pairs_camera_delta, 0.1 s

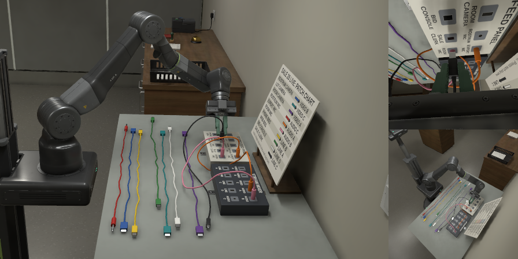R 103 11 1743, 2 94 -33, 99 2 10, 15. Base. Camera 1664, 6 -92 -39

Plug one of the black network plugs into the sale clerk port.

position x=-2 y=+19 z=+8 rotation rx=-0.5 ry=+0.1 rz=+0.1 grip=-15 | base forward=+0 left=+0 turn_left=+0.0
